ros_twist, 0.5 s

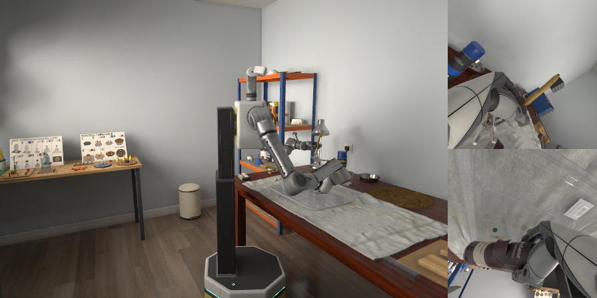R 464 -62 109, -22 97 4, -27 -2 -96, 54, tips 13 16 134, 25 87 135, 7 85 135, -11 81 131. L 529 163 295, 13 -99 1, -99 -12 7, 0, tips 19 -44 120, 19 -65 123, 7 -48 68, -11 -46 60. Base. Camera -145 -1745 660, 1 98 -19, 100 -2 -2

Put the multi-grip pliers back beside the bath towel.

right_twist: {linear: {x: -0.003, y: -0.048, z: -0.009}, angular: {x: -0.43, y: -0.54, z: -0.02}}
right_gripper: {position: 0.040}
right_thumb: {thumb_x: 0.000, thumb_y: 0.000, thumb_z: 0.000}
right_index: {index_x: 0.000, index_y: 0.000, index_z: 0.000}
right_middle: {middle_x: 0.000, middle_y: 0.000, middle_z: 0.000}
right_ring: {ring_x: 0.000, ring_y: 0.000, ring_z: 0.000}
left_twist: {linear: {x: -0.057, y: 0.023, z: -0.022}, angular: {x: 0.14, y: 0.03, z: -0.69}}
left_gripper: {position: 0.000}
left_thumb: {thumb_x: 0.000, thumb_y: 0.000, thumb_z: 0.000}
left_index: {index_x: 0.000, index_y: 0.000, index_z: 0.000}
left_middle: {middle_x: 0.000, middle_y: 0.000, middle_z: 0.000}
left_ring: {ring_x: 0.000, ring_y: 0.000, ring_z: 0.000}
cmd_vel: {linear: {x: 0.000, y: 0.000}, angular: {z: 0.000}}
